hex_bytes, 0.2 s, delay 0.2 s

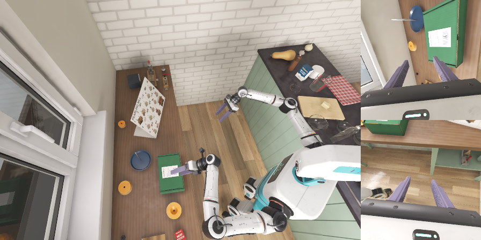R 301 1122 673, -48 84 -27, -20 19 96, 64. L -13 1065 239, -74 67 -9, 66 75 9, 76. Base. Camera 1306, 0 87 50, 100 0 0

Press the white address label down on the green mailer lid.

8008008008008008007FD7D58407DA80080080067C800800800
